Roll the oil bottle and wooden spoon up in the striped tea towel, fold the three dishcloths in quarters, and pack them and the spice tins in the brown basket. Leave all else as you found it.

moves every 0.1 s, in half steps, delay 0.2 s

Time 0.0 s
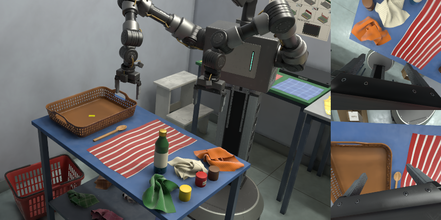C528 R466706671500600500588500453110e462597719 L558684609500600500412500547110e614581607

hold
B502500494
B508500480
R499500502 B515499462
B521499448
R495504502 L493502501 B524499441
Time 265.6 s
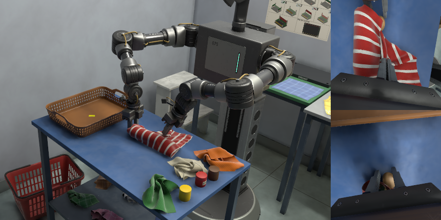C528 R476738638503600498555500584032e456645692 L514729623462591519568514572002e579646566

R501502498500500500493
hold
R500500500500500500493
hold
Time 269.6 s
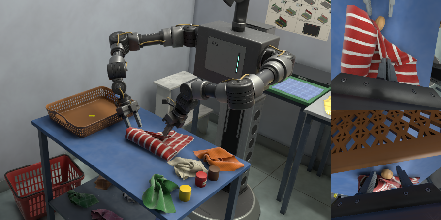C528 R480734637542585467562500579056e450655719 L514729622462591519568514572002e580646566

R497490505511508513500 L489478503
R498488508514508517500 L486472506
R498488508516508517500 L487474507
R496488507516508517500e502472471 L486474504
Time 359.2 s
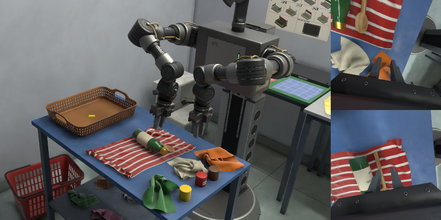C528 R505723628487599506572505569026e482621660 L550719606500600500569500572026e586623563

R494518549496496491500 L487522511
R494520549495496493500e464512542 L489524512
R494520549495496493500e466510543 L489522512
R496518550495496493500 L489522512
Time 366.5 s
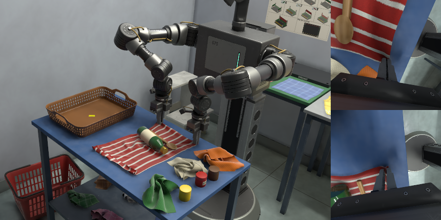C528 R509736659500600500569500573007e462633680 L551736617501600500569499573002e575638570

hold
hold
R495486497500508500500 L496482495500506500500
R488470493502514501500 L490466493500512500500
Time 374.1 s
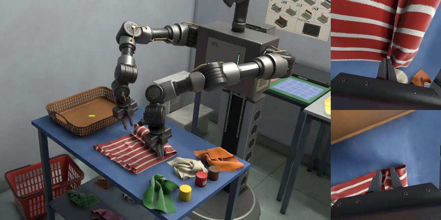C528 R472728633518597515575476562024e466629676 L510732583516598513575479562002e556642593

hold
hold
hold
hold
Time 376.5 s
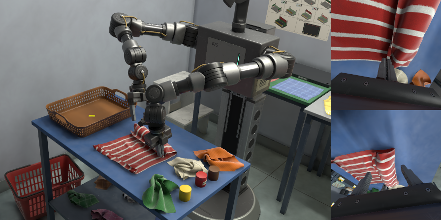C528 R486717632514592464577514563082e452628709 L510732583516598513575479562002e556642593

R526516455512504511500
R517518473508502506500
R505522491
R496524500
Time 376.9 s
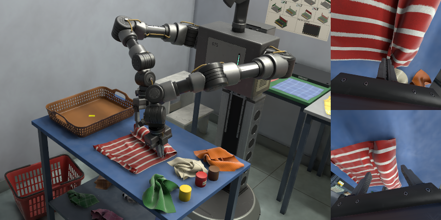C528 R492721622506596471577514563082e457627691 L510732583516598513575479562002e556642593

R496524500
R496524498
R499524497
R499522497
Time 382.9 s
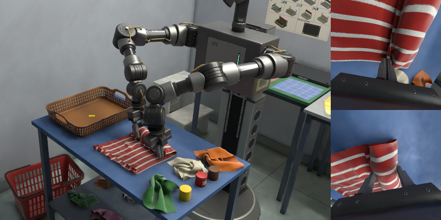C528 R490731620522596485578492562059e460635685 L510733583516598513575479562002e556642593

R497498496515500481500 L499504497
R496498498518500480500 L498506499
R496498498518500480500 L499504497
R498500499515500481500 L499504497
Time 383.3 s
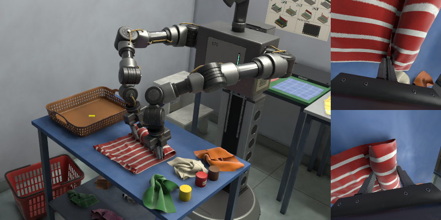C528 R489731620537593496575473560059e462637680 L509734582516598513575479562002e555643595

R499500497515500481500 L498504499
R498498499518500480500 L498504499
R496498498518500480500 L498504499
R497500496515500481500 L499504497
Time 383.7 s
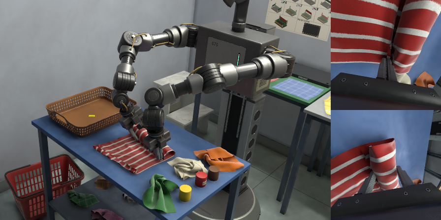C528 R489731619550586507570455556059e467640672 L509735582516598513575479562002e555645596

R499498497513500484500 L499502497
R501498498507500490500
hold
hold
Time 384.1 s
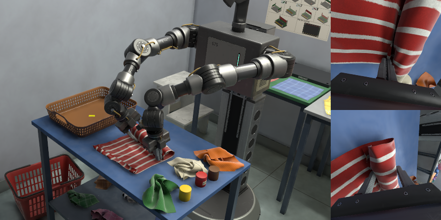C528 R488730619561578516563440550059e477644661 L508736581516598513575479562002e554646597

hold
R500498500
hold
L500502500
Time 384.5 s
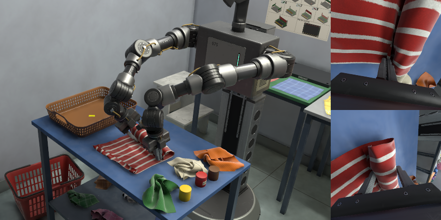C528 R488731619561577516563440550059e479645660 L508736581516598513575479562002e554646597

hold
L500500500
hold
hold
hold
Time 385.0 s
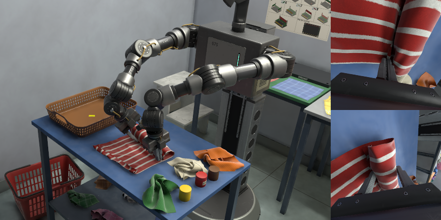C528 R488731619561577516563440550059e479645660 L508736581516598513575479562002e554646597

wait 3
L500500500500500500520
hold
L502500501
hold
R500498500
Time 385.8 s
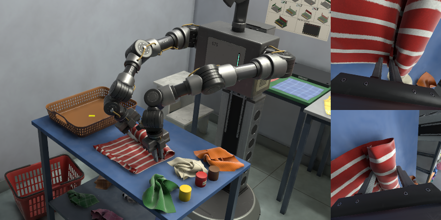C528 R488730619562577516562440550059e479645660 L508736581516598513575479562022e554646597

L499500497
L501498494
L502492492
L501484489
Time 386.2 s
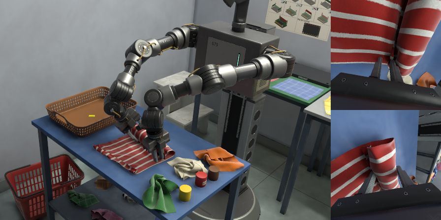C528 R488730619562577516562440550059e479645660 L508736580516598513575479562022e554646597

L502470488
L502452492
L501434498
L501434503
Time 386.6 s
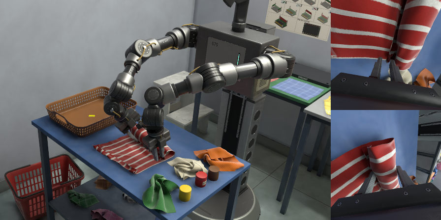C528 R488730619562577516562440550059e479645660 L509731578516598513575479562022e554644597

L503462504
hold
hold
hold
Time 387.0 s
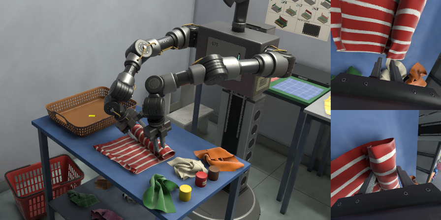C528 R488730619561577516562440550059e479645660 L509721579516598513576480562022e555635595

hold
L497500523499500511540e527476458
L492498545498500521540
L486490556497502530540
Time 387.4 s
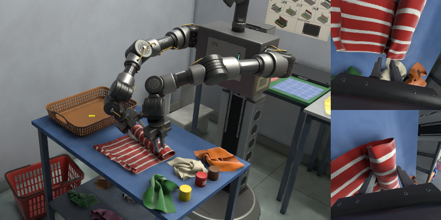C528 R488730619562577516562440550059e479645660 L509721579515598513576480562022e555635595

L484488559495502534540
L484488564495500534529
L484490564498500533500
L484492564498502533500
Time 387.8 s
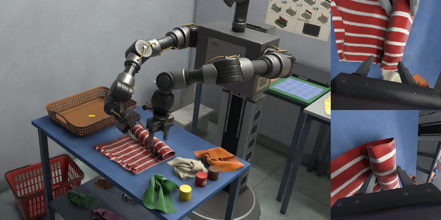C528 R488730619561577516562440550059e479645660 L506720591493599510578499562075e567629579

L486492560496502532500
L492494545498500524500
hold
hold
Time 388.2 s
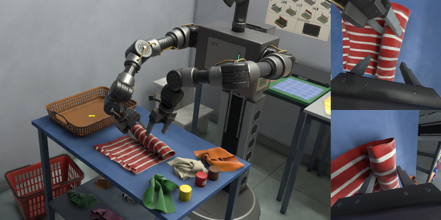C528 R488730619562577516562440550059e479645660 L502718604470595507577519561082e573630572

L500500500
hold
hold
hold
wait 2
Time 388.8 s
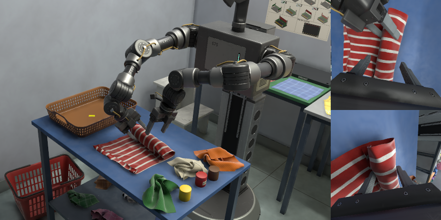C528 R488730619562577516562440550059e479645660 L502718606468595508576521562082e574631571

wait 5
L499516497
L496532495
L494538494500502500500
L496536495
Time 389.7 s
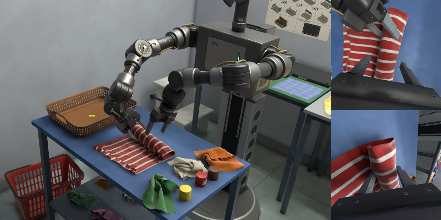C528 R488730619561577516562440550059e479645660 L502719605468595508576520562082e574632571

L496522498
hold
hold
hold
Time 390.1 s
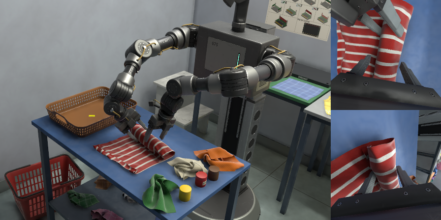C528 R488730619562577516562440550059e479645660 L501727604469595508577520561082e573637572

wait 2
L501504498
L501508498
L498510499
L498510499
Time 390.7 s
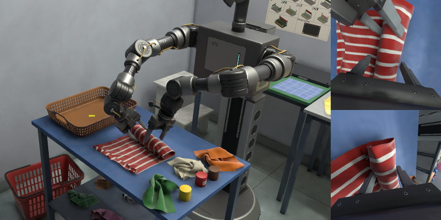C528 R488730619562577516562440550059e479645660 L501727604469595508577520561082e573638572

L498512499
L501512498500498500500e498502499
L501510498
L498506499
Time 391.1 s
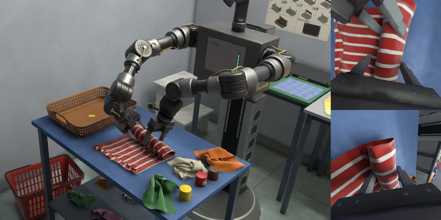C528 R488730619562577516562440550059e479645660 L500730604469595508577520561082e573639572

hold
L500500500
hold
hold
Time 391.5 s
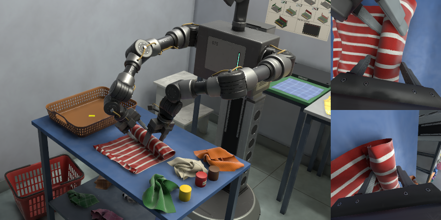C528 R488730619561577516562440550059e479645660 L500731604469595508576520561082e572640572

L500500500499500502460
L500500500499500502460
L500500500500500500460
L500498500500500500460
L500500500500500500490
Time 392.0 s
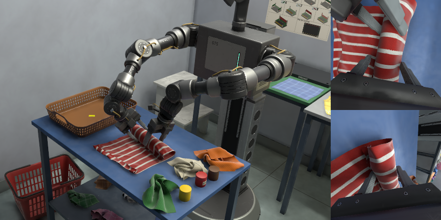C528 R488730619561577516563440550059e479645660 L500731604468594508576521561074e572640572

L501502498500500500490
L497506496499500502490
L497506496497500501490
hold
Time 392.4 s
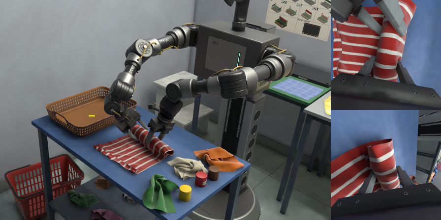C528 R488730619561577516562440550059e479645660 L501730604469595508576520562059e572640572

hold
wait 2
R500500500500500500510
R500498500500500500509
R498496499 L497504496498500504500
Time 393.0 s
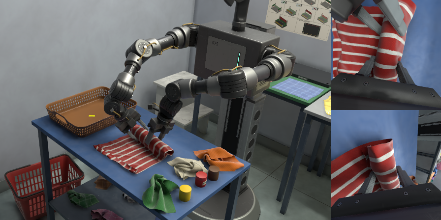C528 R488730619562577516562440550059e479645659 L501730604469595508576519562059e572639572

R496494498499500502500
R496490495495500509500
R492484494490500515500
R490476493482500520500
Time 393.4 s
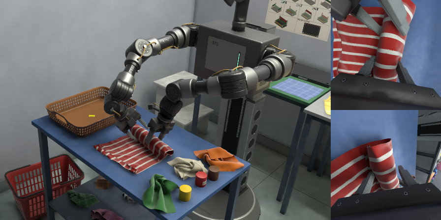C528 R488729619561577516563440550068e478644660 L501730604469595508576520562059e572640572

R490476493481500522500
R492480494487500516500
hold
hold
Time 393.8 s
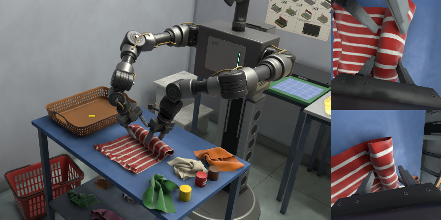C528 R486725618550587507570455556068e470637669 L501730604469595508576520562059e572640572

hold
hold
hold
R498498499495500504516 L497508494503500495500
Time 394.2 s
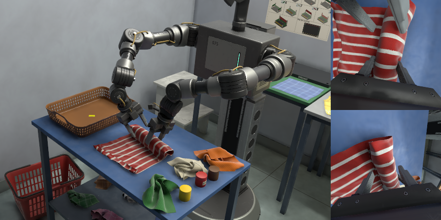C528 R486724617548588505571458557068e469636671 L501730604469595508576520562059e572640572

R498492499490500510500 L495510493508500489500
R499488502488500514500 L497508494509500487500
R501486503487500516500 L499506497508500486500
R504486502487500516500 L502506501511500483500
